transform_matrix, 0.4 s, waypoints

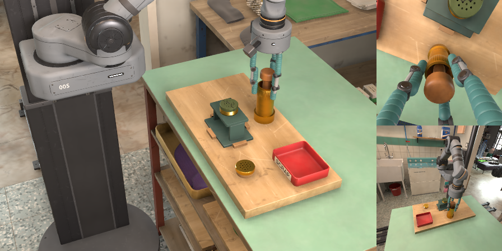R 224 503 131, 0 0 -100, -37 -93 0, 48. Base. Camera 1286 -114 962, -74 27 -62, 36 93 -2
matrix: 0.928 -0.372 -0.003 0.224 -0.372 -0.928 -0.003 0.503 -0.002 0.004 -1.000 0.131; gripper: 0.048
base: 0.000 0.000 0.000

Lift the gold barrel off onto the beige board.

matrix: 0.929 -0.371 -0.004 0.224 -0.371 -0.929 -0.012 0.503 0.000 0.012 -1.000 0.131; gripper: 0.068
base: -0.001 0.000 0.000
